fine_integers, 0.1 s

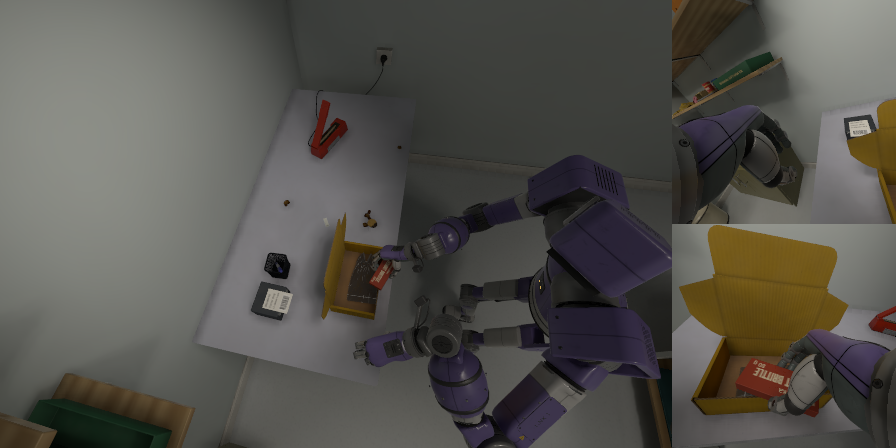R 502 -1 903, 15 38 -91, 93 -37 0, 45, tips 16 16 124, 24 75 126, 6 75 125, -10 43 56. L 513 281 1115, 31 0 -95, -82 -50 -27, 29, tips 15 -25 124, 24 -69 125, 6 -69 125, -10 -40 66. Base. Camera 514 364 1972, 17 -43 -89, -97 -21 -8
50236,-96,90253,-23664,-16134,-5086,4473,1582,1550,12436,2420,7515,12550,632,7532,12505,-1016,4289,5580,51289,28081,111485,-25615,14737,-4127,2947,1512,-2479,12398,2386,-6936,12549,606,-6915,12534,-1005,-4031,6600,0,0,0

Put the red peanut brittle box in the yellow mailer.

50263,-162,90265,-23654,-16127,-5089,2999,1723,3137,12220,2345,6733,12437,609,6787,12320,-1012,4206,5635,51347,28008,111486,-25610,14735,-4117,2974,1523,-2460,12400,2384,-6957,12548,603,-6920,12531,-1007,-4030,6610,-175,577,2
